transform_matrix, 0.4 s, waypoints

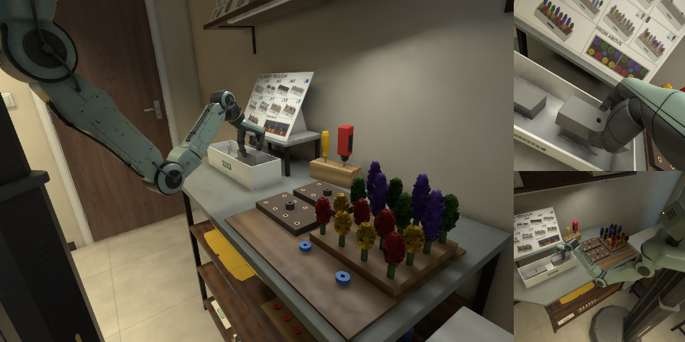R 672 -237 120, 7 9 -99, 72 -69 -1, 27, tips 18 25 148, 19 87 150, 8 54 75, -14 52 68. Base. Camera -368 -574 446, 89 27 -35, 27 -96 -8
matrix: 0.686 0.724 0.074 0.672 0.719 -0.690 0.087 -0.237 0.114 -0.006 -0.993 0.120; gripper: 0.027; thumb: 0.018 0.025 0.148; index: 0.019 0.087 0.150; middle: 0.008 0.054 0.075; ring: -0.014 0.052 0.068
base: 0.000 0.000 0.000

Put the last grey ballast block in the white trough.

matrix: 0.686 0.723 0.079 0.670 0.718 -0.691 0.086 -0.237 0.116 -0.002 -0.993 0.070; gripper: 0.011; thumb: 0.023 0.059 0.138; index: 0.025 0.053 0.140; middle: 0.008 0.053 0.076
